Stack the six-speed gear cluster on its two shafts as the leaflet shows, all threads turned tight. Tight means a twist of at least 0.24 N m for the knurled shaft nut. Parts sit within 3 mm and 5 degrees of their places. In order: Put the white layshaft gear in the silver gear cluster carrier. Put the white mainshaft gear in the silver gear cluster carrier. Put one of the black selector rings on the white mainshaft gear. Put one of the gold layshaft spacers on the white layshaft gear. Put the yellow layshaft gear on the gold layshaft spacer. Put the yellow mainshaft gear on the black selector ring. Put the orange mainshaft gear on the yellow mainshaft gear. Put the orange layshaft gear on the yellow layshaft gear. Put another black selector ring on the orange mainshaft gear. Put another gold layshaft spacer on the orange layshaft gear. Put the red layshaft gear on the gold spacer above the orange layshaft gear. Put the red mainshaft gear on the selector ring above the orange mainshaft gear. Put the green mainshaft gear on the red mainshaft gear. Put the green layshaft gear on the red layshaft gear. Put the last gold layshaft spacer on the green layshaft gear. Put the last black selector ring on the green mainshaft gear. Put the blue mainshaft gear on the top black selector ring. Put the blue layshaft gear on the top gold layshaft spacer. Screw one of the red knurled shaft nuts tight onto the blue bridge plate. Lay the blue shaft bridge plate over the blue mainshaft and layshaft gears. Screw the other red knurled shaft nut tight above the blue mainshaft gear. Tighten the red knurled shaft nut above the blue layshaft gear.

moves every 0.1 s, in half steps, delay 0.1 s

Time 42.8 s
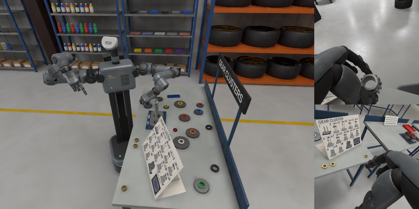C536 R379643493515597517557505418071t517487622i529605624m506544575r487540567e297650543 L480686521479591536581495559022t517481624i526431625m506455563r486457556e540657598

B532502561
B528502550
B522501539
B514501524
R492498503 L494498502 B506501510
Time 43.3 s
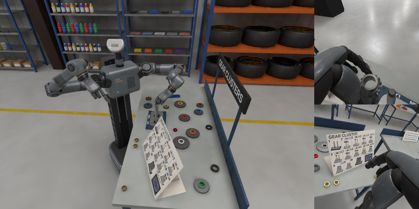C536 R413643474511597520574505433071t517487622i529605624m506544575r487540567e321650505 L506686523471591531566495575022t517481624i526431625m506455563r486457556e547656613

R489498505 L491496501
hold
hold
hold
hold
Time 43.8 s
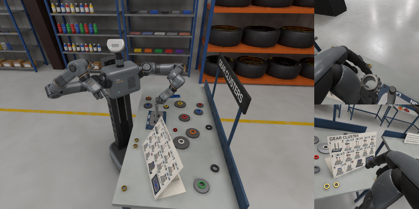C536 R414642473511597520575505434071t517487622i529605624m506544575r487540567e324650503 L507686524471591530565495576022t517481624i526431625m506455563r486457556e548657613

hold
hold
hold
hold
L491500511e499504510
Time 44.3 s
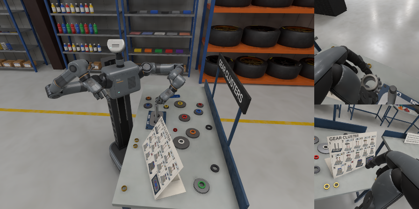C536 R415642473511597520575505434071t517487622i529605624m506544575r487540567e324650503 L507686524471591530564495576022t517481624i526431625m506455563r486457556e547657613

L479500523
L472498533
L468498535
L472506530
L481516522
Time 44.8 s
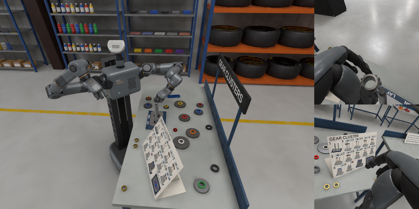C536 R415642473511597520575505434071t517487622i529605624m506544575r487540567e324651502 L502686530471591530564495576022t517481624i526431625m506455563r486457556e547655619

L489528512
L496538505500500500500
L499540503
L498536501
L500532500
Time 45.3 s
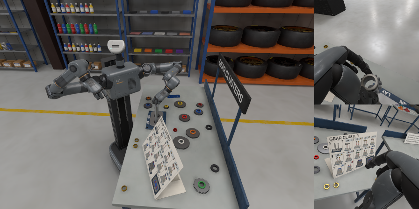C536 R415642473511597520575505434071t517487622i529605624m506544575r487540567e324651502 L499694533471591530564495576022t517481624i526431625m506455563r486457556e546656623

L500530500
L499526498
L500522500
L500522500499500498500
L498522501
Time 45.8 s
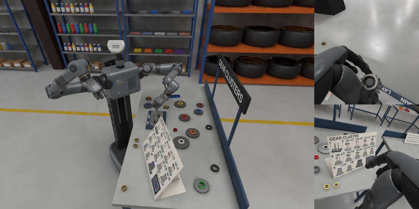C536 R415642473511597520575505434071t517487622i529605624m506544575r487540567e324651502 L499702533471591530564495576022t517481624i526431625m506455563r486457556e546659623

L498526501
L500530500
L500538500
L500548500e499516498
L500558500e498520494
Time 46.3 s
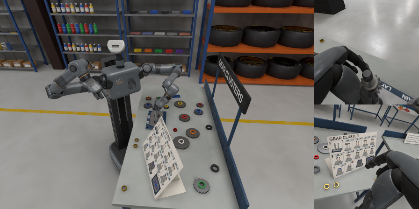C536 R415642473511597520575505434071t517487622i529605624m506544575r487540567e324651502 L499711533472591530564495576022t517481624i526431625m506455563r486457556e546662623

L500566500e498524494
L498570501
L498570501
L499566498
L497564499
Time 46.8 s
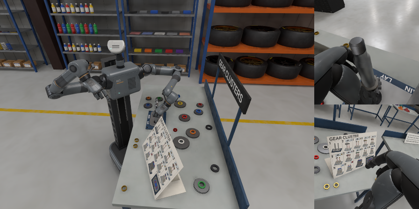C536 R415642473511597520575505434071t517487622i529605624m506544575r487540567e324651502 L499729533472591530565495576022t517481624i526431625m506455563r486457556e545670622

L498552501
L498542501
L497530499
L498522501
L498512501
